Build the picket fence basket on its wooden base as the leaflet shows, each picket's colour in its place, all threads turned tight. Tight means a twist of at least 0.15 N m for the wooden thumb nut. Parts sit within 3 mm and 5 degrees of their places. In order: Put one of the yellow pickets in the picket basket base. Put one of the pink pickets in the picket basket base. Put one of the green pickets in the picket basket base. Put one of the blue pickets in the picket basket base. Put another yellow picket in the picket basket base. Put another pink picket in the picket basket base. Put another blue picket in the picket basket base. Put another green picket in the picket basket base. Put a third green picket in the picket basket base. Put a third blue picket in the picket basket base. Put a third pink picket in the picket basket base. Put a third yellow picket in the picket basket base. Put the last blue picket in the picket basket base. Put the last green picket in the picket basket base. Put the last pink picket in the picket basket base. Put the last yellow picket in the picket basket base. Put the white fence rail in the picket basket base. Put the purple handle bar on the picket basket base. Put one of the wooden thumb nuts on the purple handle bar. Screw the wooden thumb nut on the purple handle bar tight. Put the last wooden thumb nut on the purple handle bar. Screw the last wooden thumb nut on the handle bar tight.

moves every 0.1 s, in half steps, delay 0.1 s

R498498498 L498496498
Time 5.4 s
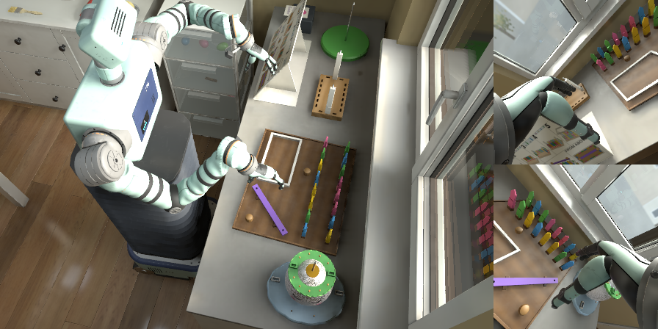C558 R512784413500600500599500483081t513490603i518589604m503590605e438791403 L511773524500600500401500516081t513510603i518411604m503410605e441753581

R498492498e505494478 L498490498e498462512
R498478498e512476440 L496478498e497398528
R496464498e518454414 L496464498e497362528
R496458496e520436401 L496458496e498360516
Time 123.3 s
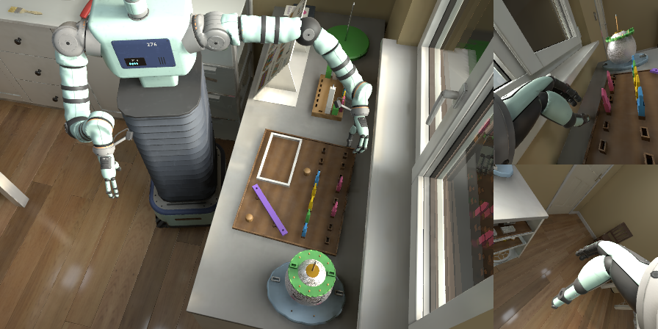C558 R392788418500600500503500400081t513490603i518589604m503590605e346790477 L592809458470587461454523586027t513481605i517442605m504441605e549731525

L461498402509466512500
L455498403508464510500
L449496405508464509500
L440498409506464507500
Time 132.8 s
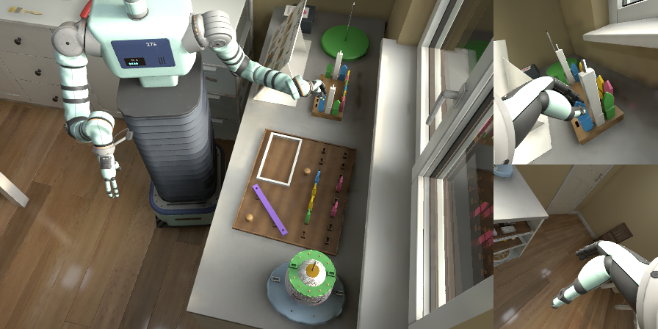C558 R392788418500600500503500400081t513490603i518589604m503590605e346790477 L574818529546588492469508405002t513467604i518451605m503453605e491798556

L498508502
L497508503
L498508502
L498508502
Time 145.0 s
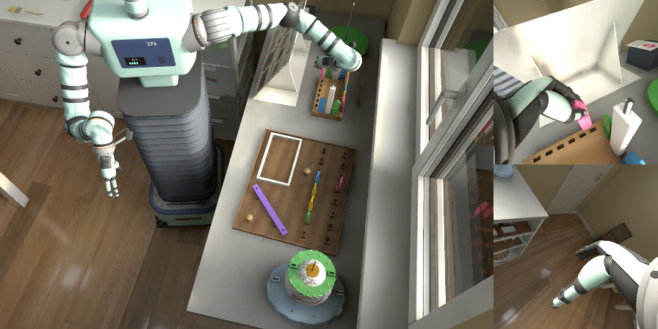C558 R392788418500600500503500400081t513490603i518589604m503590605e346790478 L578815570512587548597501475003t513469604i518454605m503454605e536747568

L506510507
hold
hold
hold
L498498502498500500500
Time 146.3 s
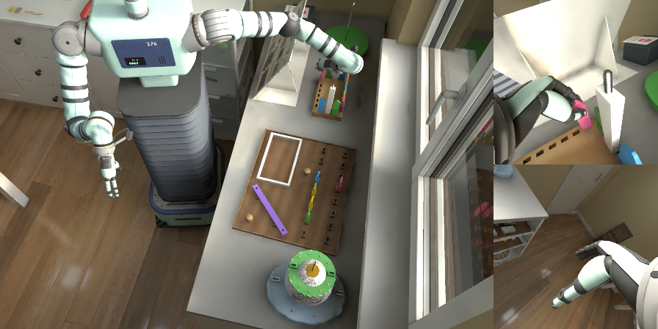C558 R392788418500600500503500400081t513490603i518589604m503590605e346790478 L580821572509588547596505472003t513469604i518454605m503454605e536754563

L498508500
L498508500
hold
L498498500
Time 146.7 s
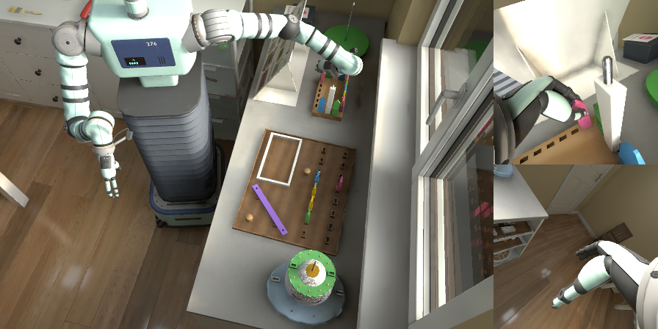C558 R392788418500600500503500400081t513490603i518589604m503590605e346790478 L580823572509588547596505472003t513469604i518454605m503454605e536756561

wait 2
L498496500t500495499i500503499m500502500
Lt500499500i500501500m500501500
Lt500501500i500499500m500499500
Lt500501500i500498500m500498500
Lt500502500i500497500m500497500
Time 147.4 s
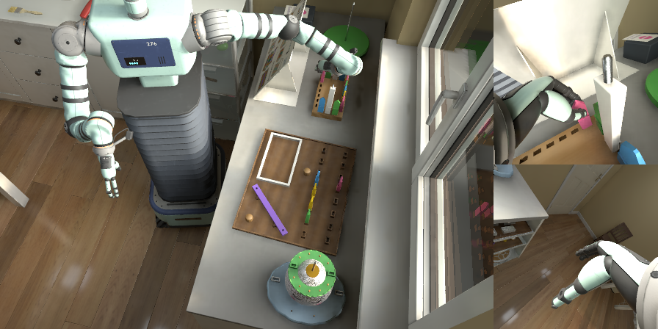C558 R392788418500600500503500400081t513490603i518589604m503590605e346790478 L580823572509588547596505472005t513471604i518453605m503454606e536756562

L498494500t500503500i500497500m500497500
L498478500t500509500i500491500m500490500
L496460501i500491500m500490500
L491450494500496500500
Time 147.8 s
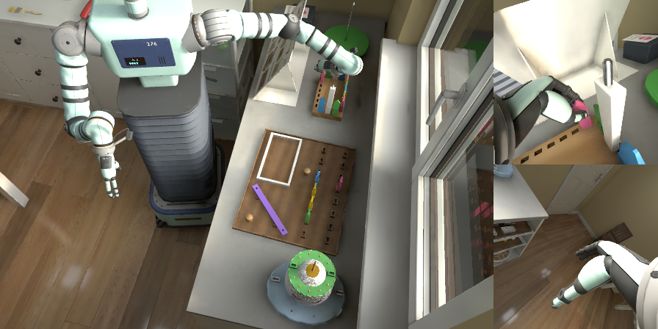C558 R392788418500600500503500400081t513490603i518589604m503590605e346790478 L580822572509588547596505472013t512475604i518449605m503449606e536755562

L486446481500488498500i500496500
L473452459499478496500
L458462435501470494500
L453472422502466491500
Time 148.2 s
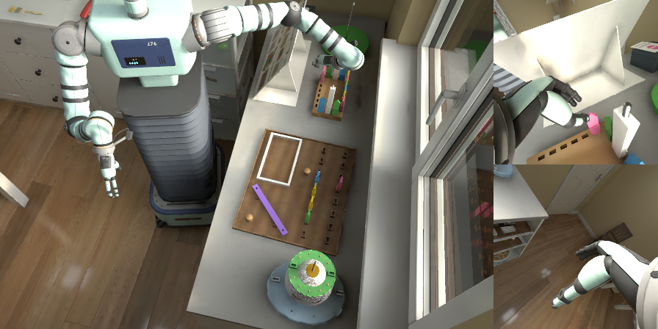C558 R391788418500600500503500400081t513490603i518589604m503590605e346790478 L577811567507588548598502480026t512480604i518441605m503441606e538743566

L454480420502464489500
L459486421499462488500e509484492
L461488422499464488500e503494497
L466490425498464488500e503494493
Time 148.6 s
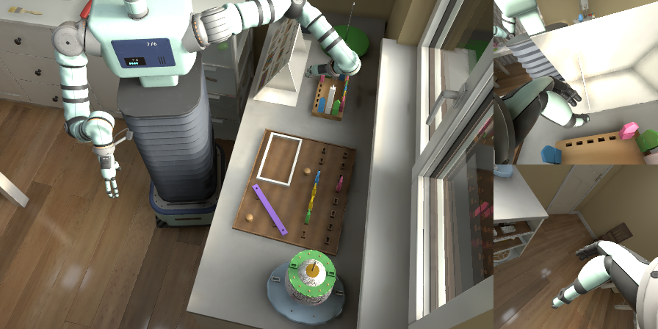C558 R392788418500600500503500400081t513490603i518589604m503590605e346790477 L567807549503586551600493506027t512480604i518441605m503441606e540735565

L470490427497464486500e501498496
L472490428497464484500e498512502
L473492432495464487500e495518505
L478492433493464487500e497516503
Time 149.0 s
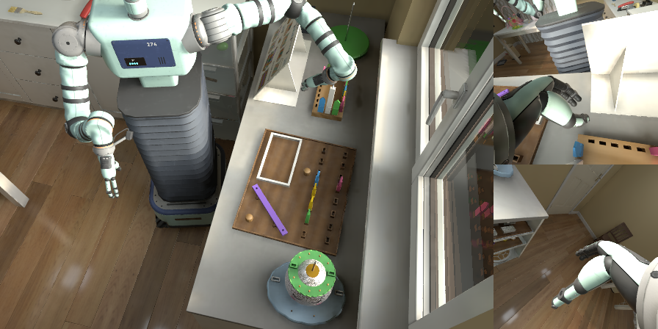C558 R392788418500600500503500400081t513490603i518589604m503590605e346791477 L560805533499586550593483532027t512480604i518441605m503441606e540735565

L480492435493464487500
L482492436493466487500
L484492436491466488500
L485492438490464490500
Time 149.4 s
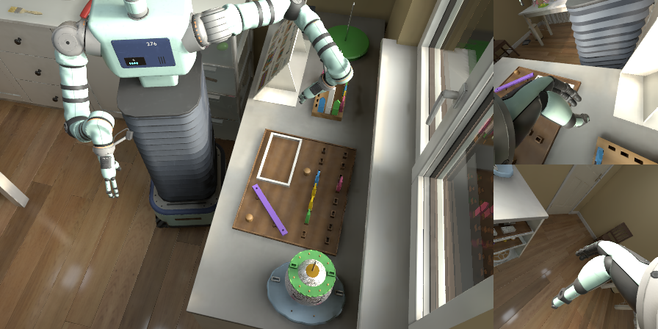C558 R392788418500600500503500400081t513490603i518589604m503590605e346790478 L556804518495589546580476555027t512480604i518441605m503441606e540737565

L488492441490462490500
L490494443490464492500
L490494443488464492500
L492492444488464492500
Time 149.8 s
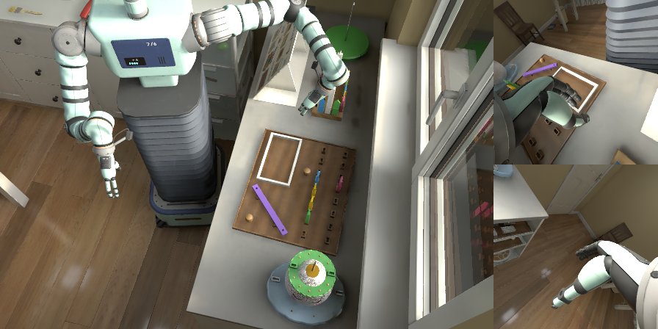C558 R392788418500600500503500400081t513490603i518589604m503590605e346790477 L553804505490592538560475576027t512480604i518441605m503441606e539739565

L495492446489464494500
L495494448489464496500
L495494448489464496500
L495494450487462497500
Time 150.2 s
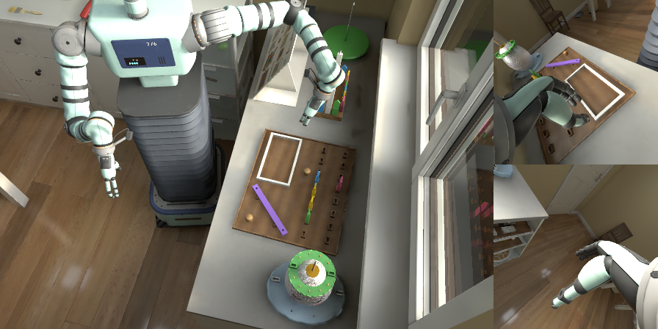C558 R392788418500600500503500400081t513490603i518589604m503590605e346790478 L552803492485595528536479591027t512480604i518441605m503441606e539742564

L495494450487462497500
L496494452489464498500
L498494451490464500500
L500494451488464501500
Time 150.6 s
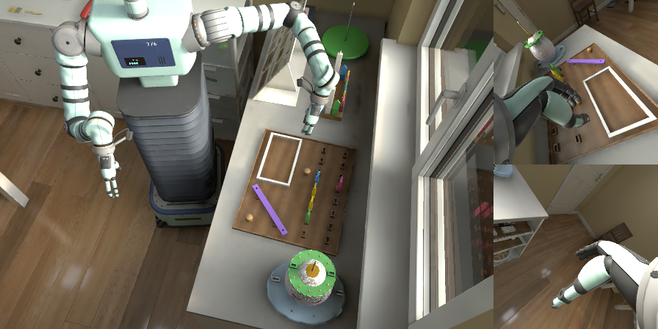C558 R392788418500600500503500400081t513490603i518589604m503590605e346790477 L551802480480597516509486599027t512480604i518441605m503441606e539744563

L500496451488464501500
L498496451490464500500e503512487
L500496453490464500500
L500496453490462502500
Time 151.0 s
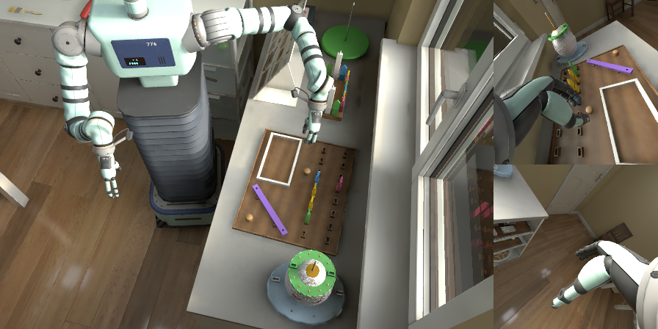C558 R392788418500600500503500400081t513490603i518589604m503590605e346790477 L551802470477597504485492599027t512480604i518441605m503441606e540746560

L500496453490462502500
L502496453490464502500
L502498453492464502500
L502500451492464502500
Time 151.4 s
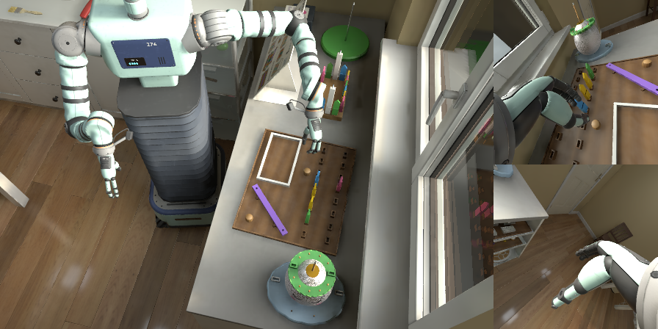C558 R392788418500600500503500400081t513490603i518589604m503590605e346790477 L551802457475596490455498589027t512480604i518441605m503441606e542748555

L501500449493464504500e498544462
L501500447493464504500
L501502447495464503500
L502504444495462503500
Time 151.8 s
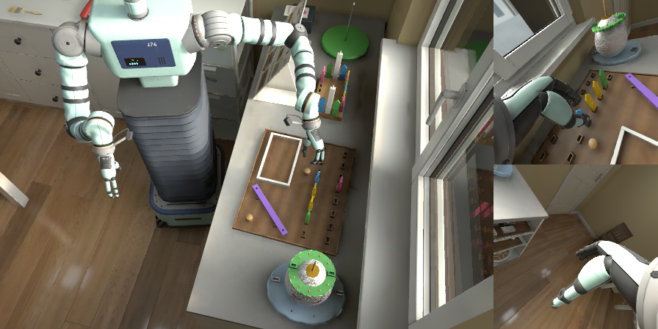C558 R392788418500600500503500400081t513490603i518589604m503590605e346791477 L552803447476595480435500576027t512480604i518441605m503441606e542756546

L504508444495462503500
L504512440497464503500
L505516436497464503500
L504524434498464500500
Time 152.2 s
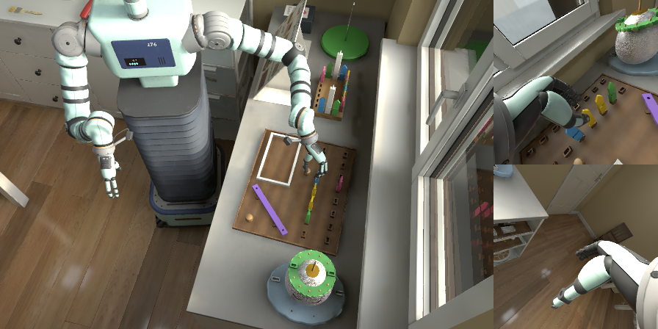C558 R392788418500600500503500400081t513490603i518589604m503590605e346791477 L553806432481593469414500552027t512480604i518441605m503441606e540766532

L501530438498468500500
L499532457498478498500
L497532478500488498500
L499518494
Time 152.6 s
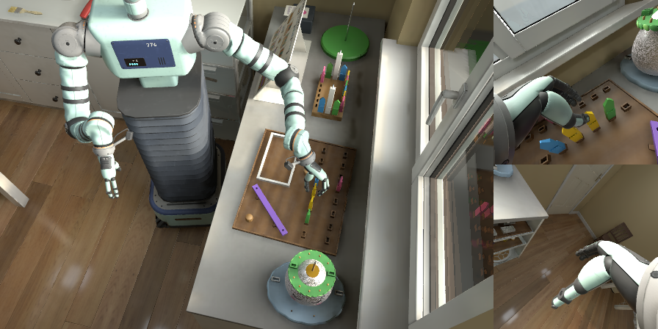C558 R392788418500600500503500400081t513490603i518589604m503590605e346791477 L554813418488593465405499531027t512480604i518441605m503441606e533775516

hold
hold
hold
L496508501t500497500i500502500m500504500
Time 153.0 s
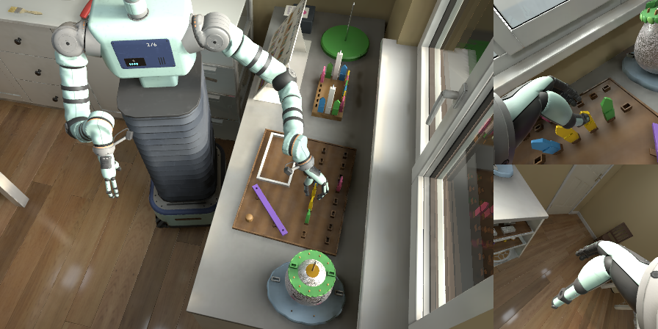C558 R392788418500600500503500400081t513490603i518589604m503590605e346791478 L555815417489593464404500529027t512480604i518441605m503441606e532776515

L496520501t500495500i500505500m500506500
L498524502t500495500m500506500
L498526502t500495500i500505500m500506499
L498524502t500496500i500505500m500506500
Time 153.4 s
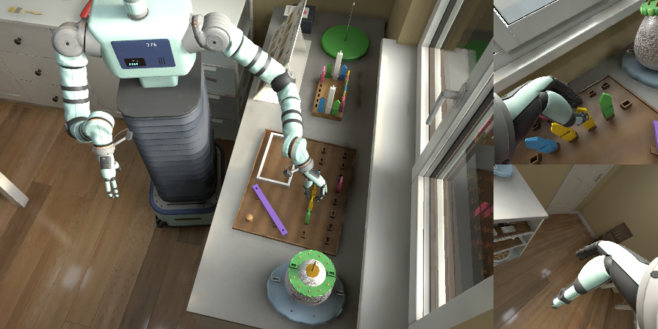C558 R391788418500600500503500400081t513490603i518589604m503590605e346791477 L554820417489593464404500529019t512477604i518445605m503446606e531777515

L498518502t500496500i500505500m500506500
Lt500496500i500505500m500505500
L497498503t500496500i500505500m500506500
Lt500495500i500505500m500505500
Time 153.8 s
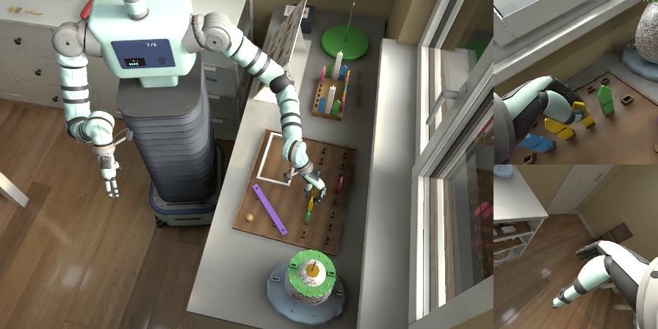C558 R392788418500600500503500400081t513490603i518589604m503590605e346791477 L555824417489593464404500529009t513472604i518450605m503452606e529779514

L498498502t500501500i500506500m500501500
Lt500497499i500502499m501503498
Lt501492498i500503498m501504498
Lt501487496i499504497m501504498
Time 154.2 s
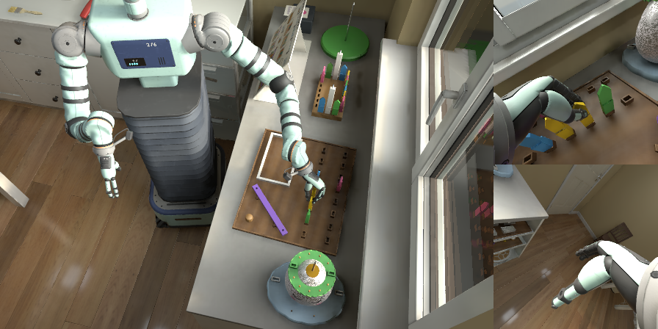C558 R392788418500600500503500400081t513490603i518589604m503590605e346791477 L554824417489593464404500529005t513472605i518455606m503455606e529779515

L498494500t501486495i499506497m500505498
L498480500
L498466502t501488496
L497456503500504498500
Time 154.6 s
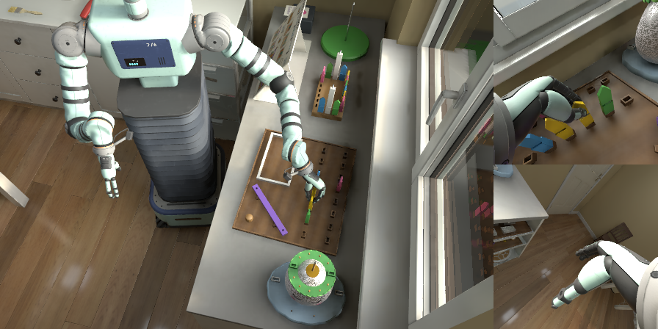C558 R392788418500600500503500400081t513490603i518589604m503590605e346791477 L555823417489593464404500529003t513470604i517454605m503455606e530778515

L497448503500510498500
L497434503500518500500e529464512
L491424506500526500500e536452517
L481418516500532500500
